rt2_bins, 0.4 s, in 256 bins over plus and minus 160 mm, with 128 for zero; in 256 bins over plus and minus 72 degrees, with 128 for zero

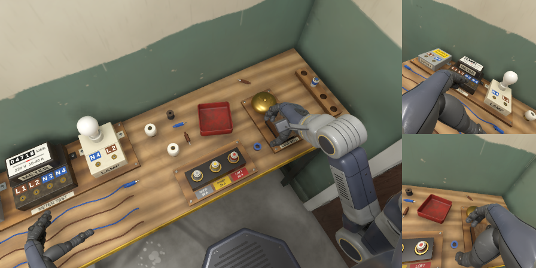R 388 -166 171, 13 29 -95, 89 -45 -2, 61, tips 15 9 124, 23 86 126, 6 84 125, -10 40 66, -21 39 59. L 401 401 171, 56 -60 -57, -73 -69 0, 96, tips 15 12 123, 21 -106 124, 4 -106 125, -13 -107 122, -28 -104 102. Base. Camera 169 142 854, 39 -17 -90, -45 -89 -2

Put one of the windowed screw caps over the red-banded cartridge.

0 123 52 117 115 134 136 122 128 132 128 128 124 128 128 124 128 128 128 129 128 128 128 128 128 128 128 128 128 0 128 128 128 128 128 128 128 128 128 128 128 128 128 128 128 128 128 128
